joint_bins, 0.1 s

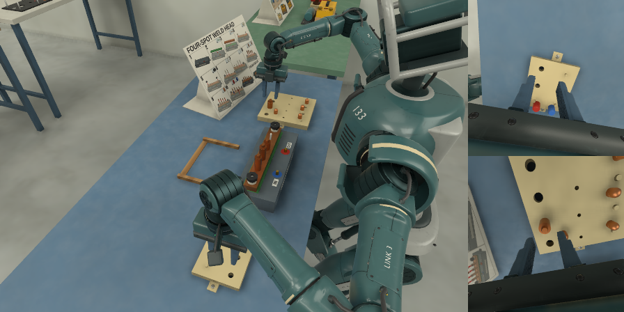R joints 117 65 -119 108 -80 83 -50, 424 -325 87, -1 0 -100, -100 0 1, 36. L joints 113 90 -102 122 -84 100 -58, 329 402 121, 0 1 -100, 100 1 0, 35. Torso joints 348. Base. Camera 184 723 736, 26 -69 -68, -94 -35 -1

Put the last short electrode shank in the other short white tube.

123 128 126 128 124 123 128 84 128 128 128 128 127 127 128 82 129 128 128 128
